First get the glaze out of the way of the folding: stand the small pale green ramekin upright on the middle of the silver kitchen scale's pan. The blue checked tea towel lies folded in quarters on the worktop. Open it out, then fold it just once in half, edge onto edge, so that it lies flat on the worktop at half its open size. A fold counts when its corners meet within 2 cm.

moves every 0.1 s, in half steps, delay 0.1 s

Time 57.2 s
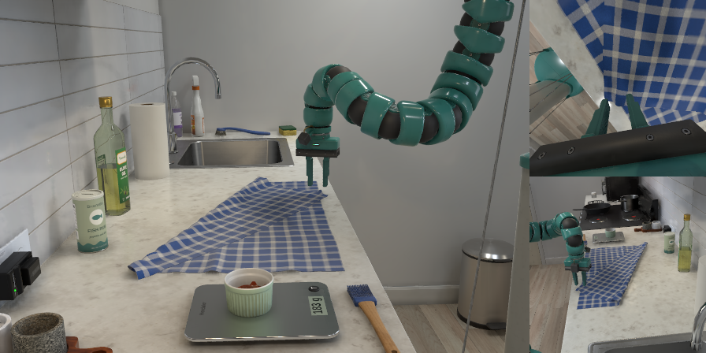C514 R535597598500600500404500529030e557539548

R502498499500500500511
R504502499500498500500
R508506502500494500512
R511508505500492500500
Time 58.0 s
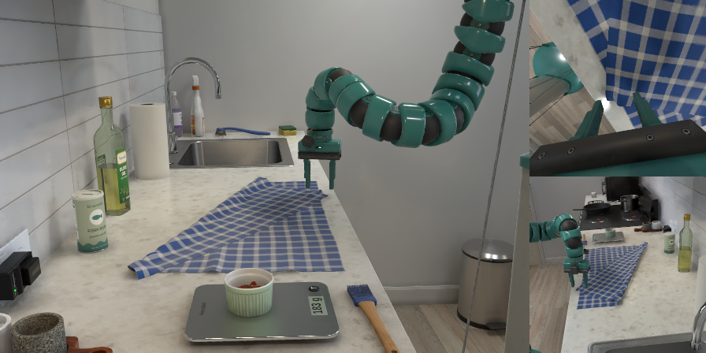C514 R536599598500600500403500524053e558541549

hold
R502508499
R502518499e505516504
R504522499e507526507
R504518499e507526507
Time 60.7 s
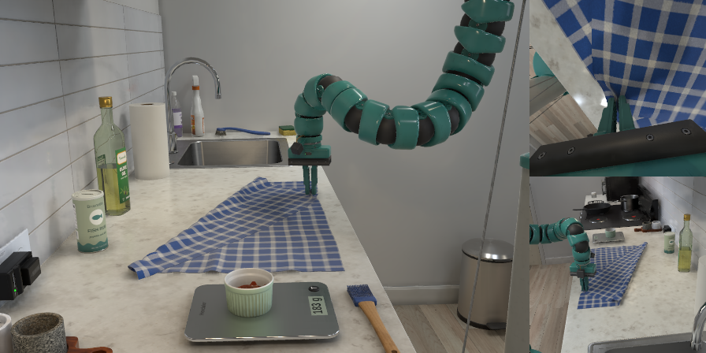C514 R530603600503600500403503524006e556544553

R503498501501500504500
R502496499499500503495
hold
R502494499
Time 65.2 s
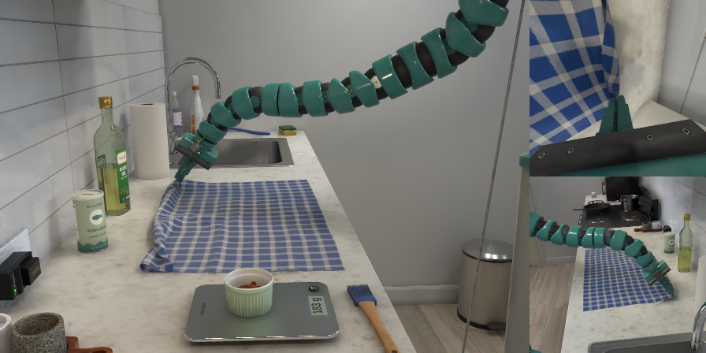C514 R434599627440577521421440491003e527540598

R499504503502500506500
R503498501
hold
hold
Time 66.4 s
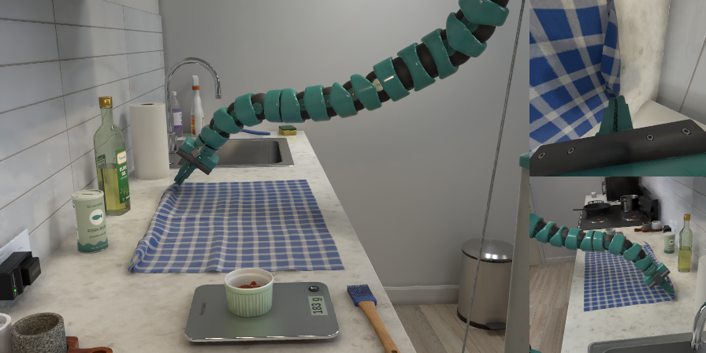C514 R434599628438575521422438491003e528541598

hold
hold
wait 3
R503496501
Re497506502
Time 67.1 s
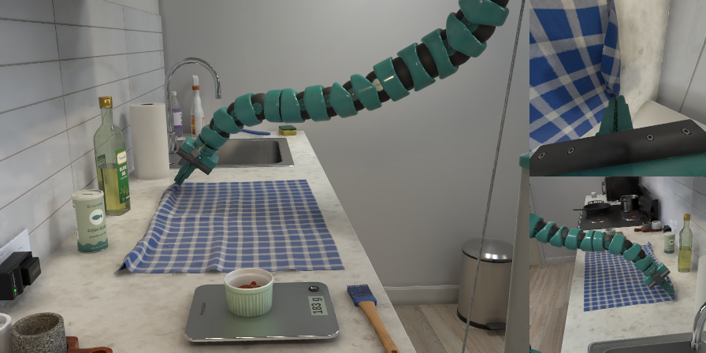C514 R434599628438575521422438491003e528541598

Re497518499
Re497524499
Re497520502
R503498501e497514502
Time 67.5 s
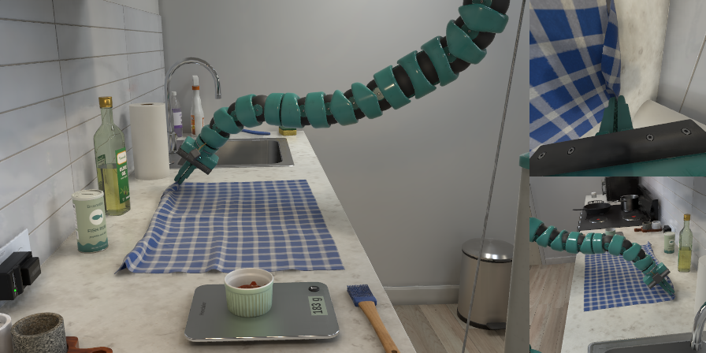C514 R434599628438575521422438491003e528546597

Re498506504
hold
hold
hold
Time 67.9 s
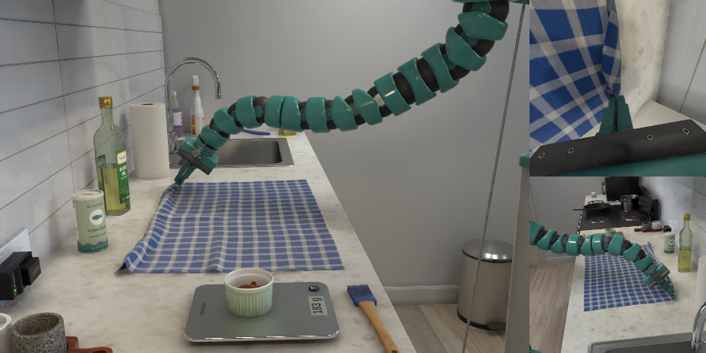C514 R434599628438575521422438491003e528548597

hold
R493496497502500506500
R483496497505500514500
R481496496504500517500
R483496497504500517513
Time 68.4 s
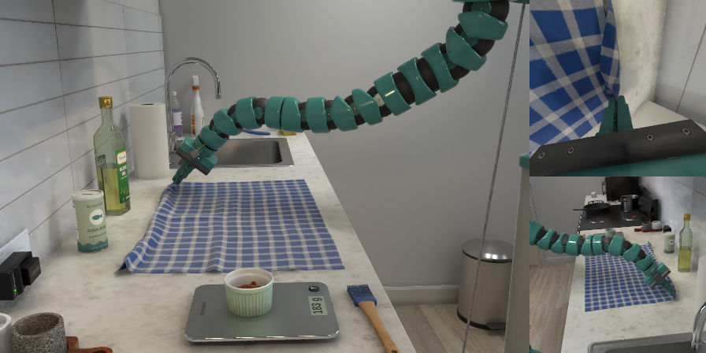C514 R432599627434571523425434490003e528549596

R489494498
R499494498501500504530
hold
R503494501500500500513
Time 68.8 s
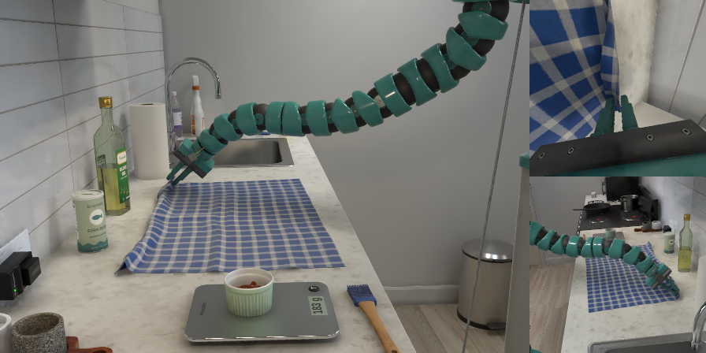C514 R429598627430567524430430489032e529551595

R502494499500500500500
R499496498
R492494496502498506500
R480492492501500512500
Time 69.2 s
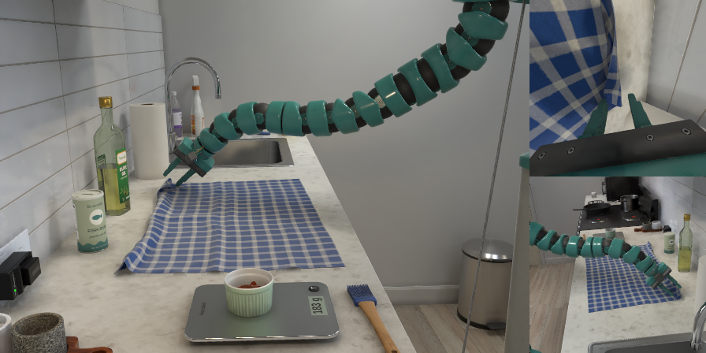C514 R429598627429567524430430489036e528550595

R474484484498502516500
R471474476494504516500
R480460467487512516500
R494454458478518510500
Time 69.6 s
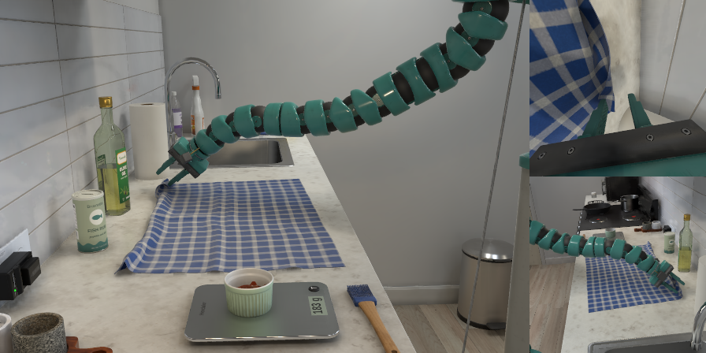C514 R423594623423560524437422492036e527550592

R501462451472520502500
R501476448471520496500
R501486444471520493500
R503496440470518489500
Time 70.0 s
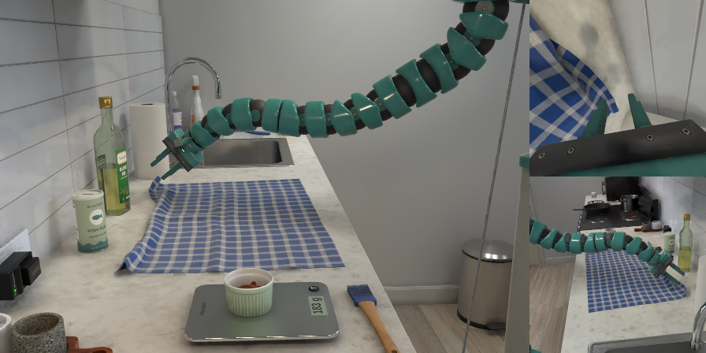C514 R422588613426563522439422516036e524548585

R503498440469518490500
R506498441469518490500
R504498439469518490500
R503496440469518490500
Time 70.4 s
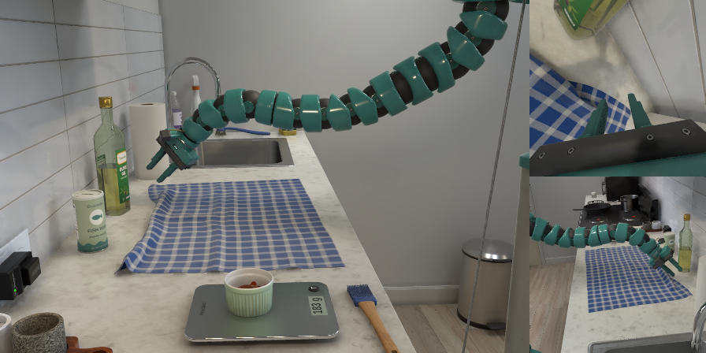C514 R422588600433572517438433540036e520542580

R503498440469520490500
R503498440470520491500
R504502442471520493500
R506504448473522496497
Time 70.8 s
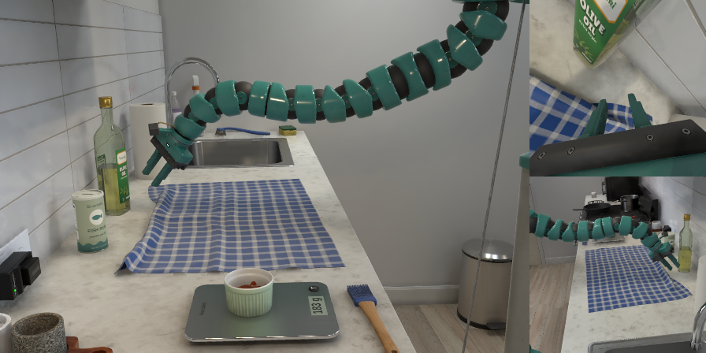C514 R422589588440579509441448562036e517537576

R504502449474526501497
R503502452474528501500
R502506453474528501500
R503508454477528501500
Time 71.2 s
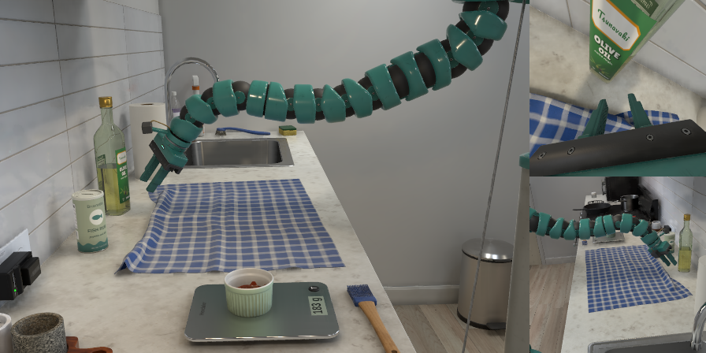C514 R422590577441581505455462581033e516537570

R503508452477528501500
R504506449475526502500
R503508452475526502500
R505510453474528501497
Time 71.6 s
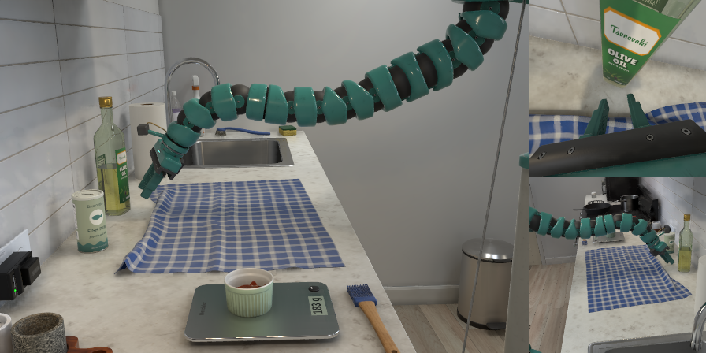C514 R422592567441580502473477593033e517539564

R505510453474528501500
R503508454477528501500
R503506459479524502500
R502504467484518501500
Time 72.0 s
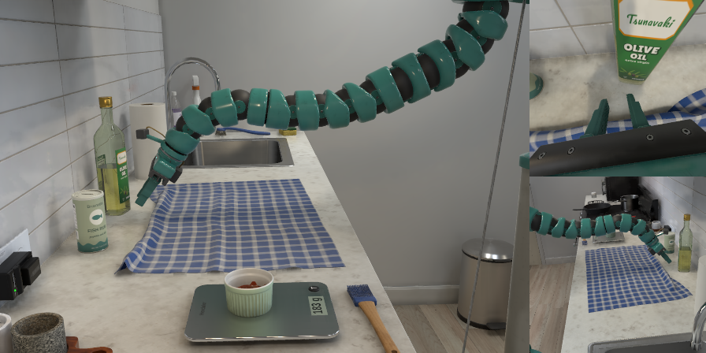C514 R422594558440580500493494600030e517541559

R502500482
hold
R503496501498500501500
hold
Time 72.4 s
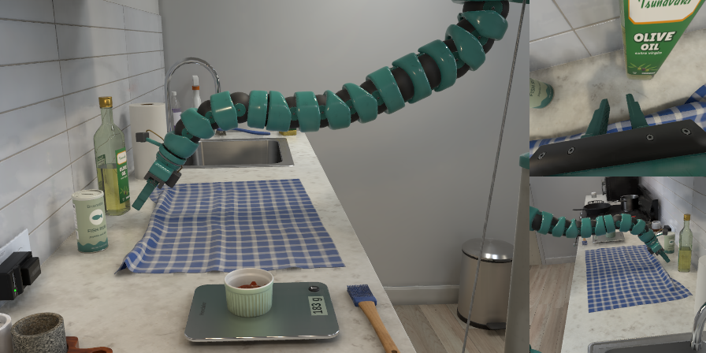C514 R422595555440580499498499600030e517541558

hold
R514492500500500500504
R530488501502500499516
R550484502
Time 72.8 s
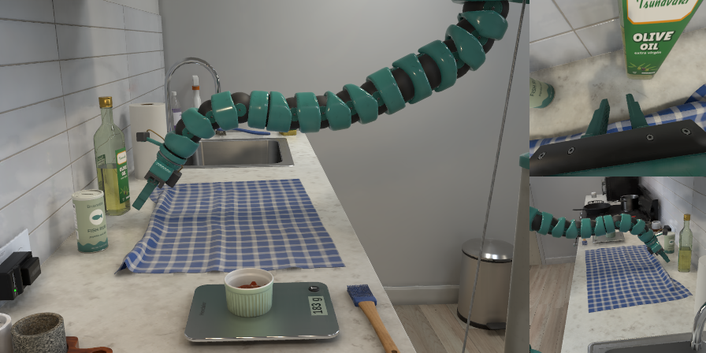C514 R423594555440580499499500600030e519544557

R563476503
R578478505501500497515
R592474507e565528468
R600474509501500497517
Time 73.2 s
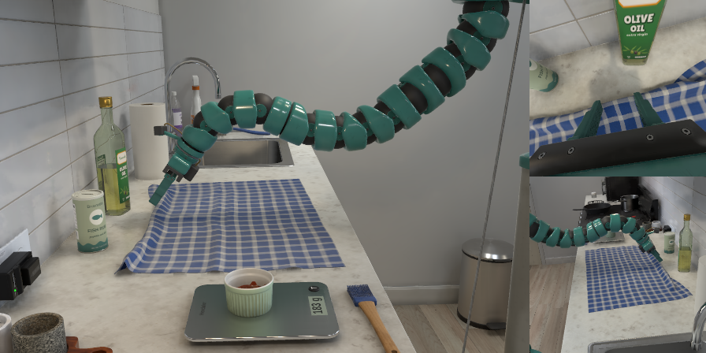C514 R437590555441580500498499600061e531553555

R616472513e585504430
R621478517499502498517e585504433
R622484516
R623492518499502496515
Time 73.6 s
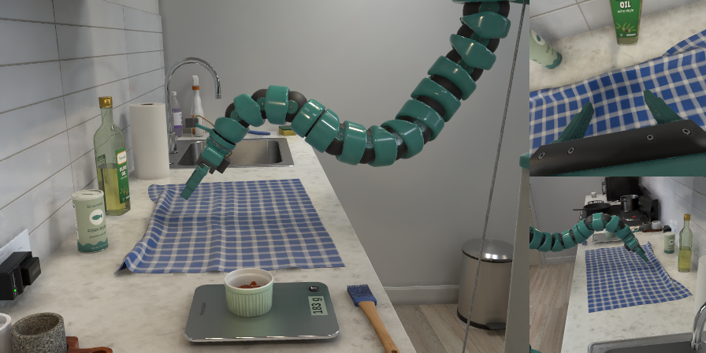C514 R459586557441581499498500600095e548556541

R614502514503500493500
R609508518502500489500e555508475
R607516515501500477500e534484468
R604526514502500464500e514468467
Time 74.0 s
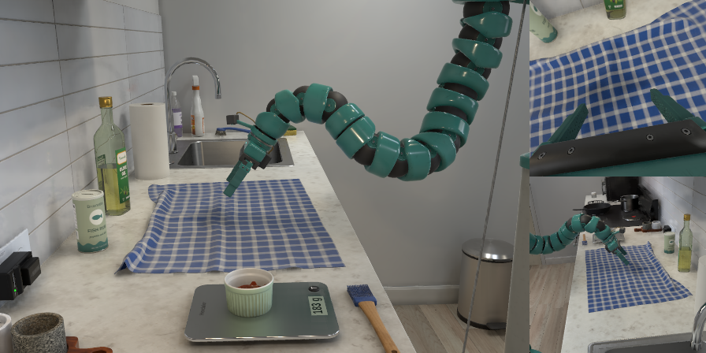C514 R482587561445583499499500600110e560558536

R604534514503500459500e501464470
R602536518501500458500e500462476
R596536517502500460500e498464479
R583534516501500466500e500470486
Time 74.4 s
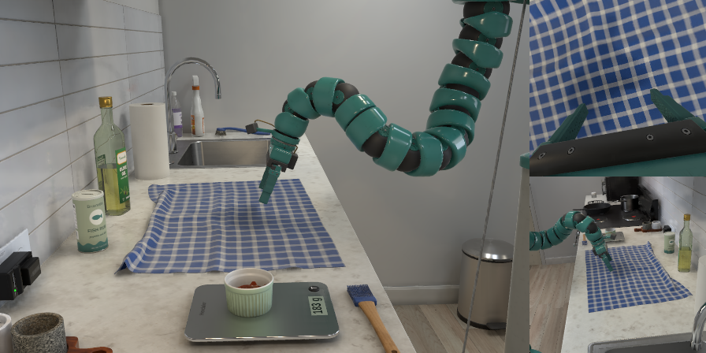C514 R502594563469595500499500600110e562551530

R557534509501500477500e502482492
R532532505501500487500e505496497
R516526502e506508501
R513516501
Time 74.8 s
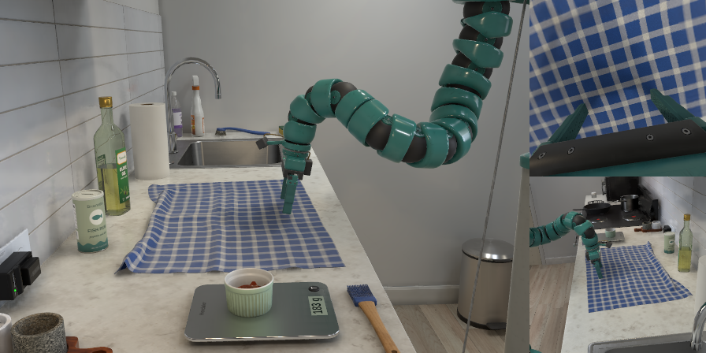C514 R512602565483598500499500600110e563549528

R523506501500502500500
R534502501500504500500
R540502502500506500500
R540502502500506500500
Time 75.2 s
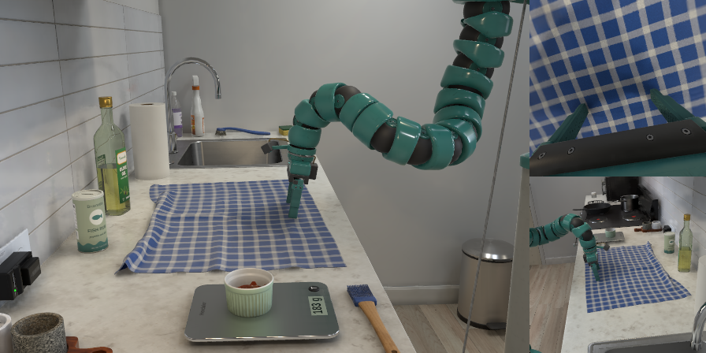C514 R517603565483598500500500600110e567550527

R537502501
R529502500500504500500
R517502500
hold
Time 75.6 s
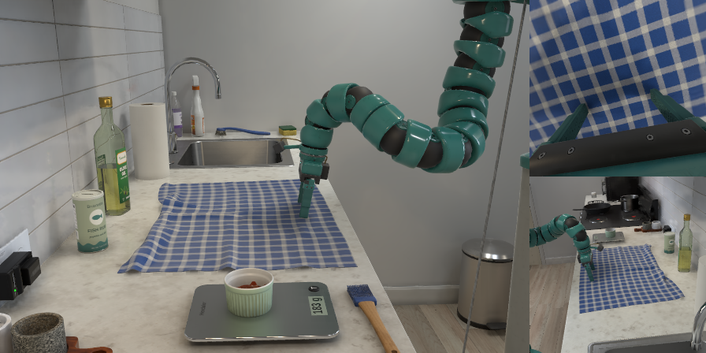C514 R523603565482598501504500600110e570551525

R506502501
hold
hold
hold
R512502499
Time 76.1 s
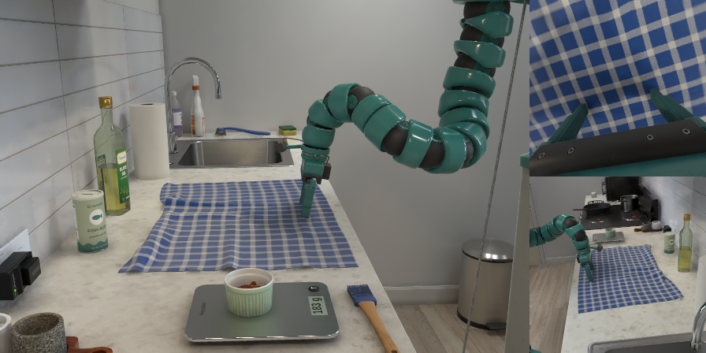C514 R523603565482598501504500600110e570551525

R520502501
R527502501500502500500e514496493
R530502501500504500500e517488489
R529502500e515492490
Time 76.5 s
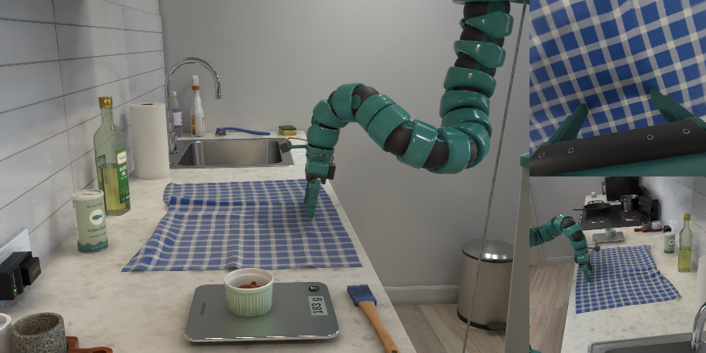C514 R527603565482598501505500600110e573550523

R524502500
R516502502501502497500
hold
hold
